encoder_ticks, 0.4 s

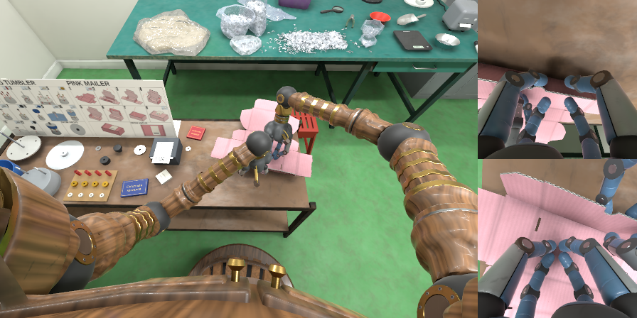R joints 24 66 -99 70 88 -87 -12, 646 -75 29, -37 4 -93, 48 87 -15, 14, tips 0 -16 179, 17 0 179, -1 18 179, -21 -1 180. L joints 36 21 -81 113 6 -106 14, 571 19 56, 29 6 -95, -80 56 -21, 44, tips 0 32 179, 36 -1 180, 0 -32 179, -32 1 179. Torso joints 267. Base. Camera 104 9 856, 51 7 -85, 14 -99 0
2317,2803,922,2843,3055,1063,1914,14,0,-16,179,17,0,179,-1,18,179,-21,-1,180,2461,2291,1129,3333,2120,837,2211,44,0,32,179,36,-1,180,0,-32,179,-32,1,179,267,0,0,2048

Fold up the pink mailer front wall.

2314,2798,922,2835,3056,1066,1906,14,0,-17,179,17,0,179,-1,17,179,-29,7,184,2659,2272,923,3405,2039,925,2111,44,0,32,179,29,-2,178,0,-32,179,-33,1,178,267,0,0,2048
